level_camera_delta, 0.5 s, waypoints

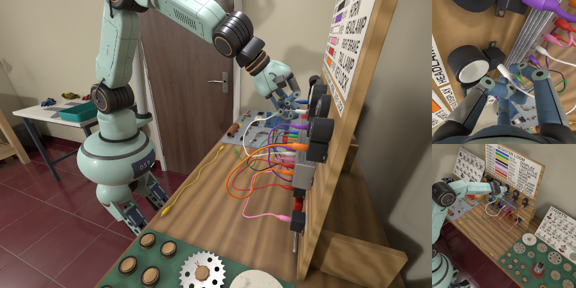R 214 176 506, 70 72 -6, -62 64 44, 29, tips 0 29 103, 17 9 146, -17 10 147. Base. Camera 1305, -2 48 88, 100 4 0

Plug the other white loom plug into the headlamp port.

R493499502498504496498t500500500i496498501m504497500 B500500500
